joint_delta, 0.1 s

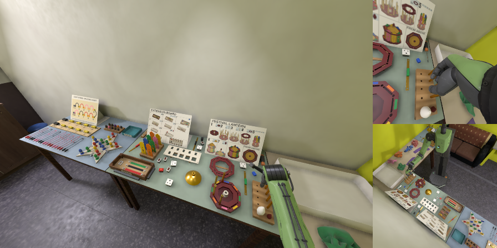R joints 16 24 97 -88 45, 534 -363 972, -3 4 -100, 69 -72 -5, 18, tips 15 30 124, 23 63 126, 6 64 125, -10 40 66. Torso joints 837. Base. Camera 138 9 1609, 81 8 -58, 10 -99 0

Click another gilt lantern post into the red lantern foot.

R449551511504596501t500500500i500500500m500500500r500500500 B500500500
